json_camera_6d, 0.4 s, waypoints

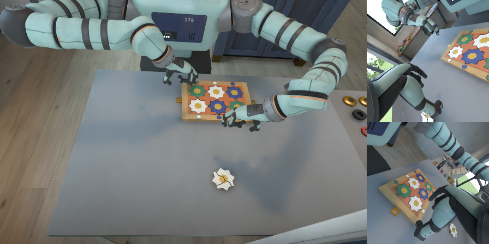R -9 -121 684, -6 56 82, 100 0 8, 38, tips 13 5 96, 13 74 97, 6 36 62. L 155 15 609, -7 56 83, 98 17 -3, 43, tips 13 -1 99, 13 -77 100, 5 -37 62. Base. Camera 1482, 7 -56 -83
{"right": {"position": [-0.009, -0.121, 0.684], "rotation": [-0.046, -0.826, 0.562, 0.997, -0.003, 0.077], "gripper": 0.038, "thumb": [0.013, 0.005, 0.096], "index": [0.013, 0.074, 0.097], "middle": [0.006, 0.036, 0.062]}, "left": {"position": [0.155, 0.015, 0.609], "rotation": [0.158, -0.812, 0.562, 0.985, 0.171, -0.030], "gripper": 0.043, "thumb": [0.013, -0.001, 0.099], "index": [0.013, -0.077, 0.100], "middle": [0.005, -0.037, 0.062]}, "base": [0.000, 0.000, 0.000]}

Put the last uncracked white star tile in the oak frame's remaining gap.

{"right": {"position": [-0.123, -0.076, 0.646], "rotation": [0.250, -0.791, 0.559, 0.966, 0.246, -0.084], "gripper": 0.037, "thumb": [0.013, 0.005, 0.096], "index": [0.013, 0.074, 0.097], "middle": [0.006, 0.036, 0.062]}, "left": {"position": [0.155, 0.015, 0.609], "rotation": [0.158, -0.812, 0.562, 0.985, 0.171, -0.030], "gripper": 0.043, "thumb": [0.013, -0.002, 0.100], "index": [0.013, -0.077, 0.100], "middle": [0.005, -0.037, 0.062]}, "base": [0.000, 0.000, 0.000]}
